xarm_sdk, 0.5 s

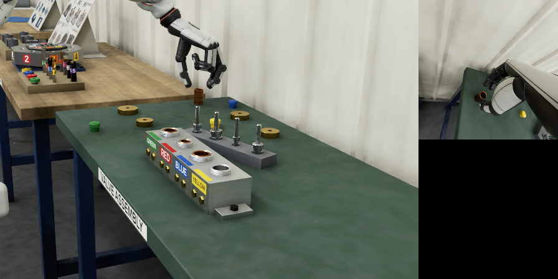R 830 -67 920, 2 -2 -100, 70 -71 3, 43, tips 21 34 177, 34 99 178, 9 99 178, -14 57 94, -31 56 85. Base. Camera -371 -1202 1275, 71 64 -31, 68 -73 3
arm.set_servo_cartesian([830.1, -66.5, 920.3, 178.4, 0.2, 44.6])
arm.set_gripper_position(269)
arm.move_thumb(21.3, 34.2, 176.9)
arm.move_index(33.6, 98.6, 178.4)
arm.move_middle(8.7, 98.8, 177.7)
arm.move_ring(-13.9, 57.3, 93.9)
arm.move_little(-30.5, 55.6, 84.9)
base.move(0.0, 0.0, 0.0)

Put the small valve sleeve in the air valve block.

arm.set_servo_cartesian([829.2, -66.2, 896.1, 178.5, 0.2, 44.5])
arm.set_gripper_position(135)
arm.move_thumb(21.5, 45.1, 176.9)
arm.move_index(33.6, 85.1, 178.5)
arm.move_middle(8.7, 88.9, 177.7)
arm.move_ring(-13.9, 57.3, 94.0)
arm.move_little(-30.3, 55.9, 84.2)
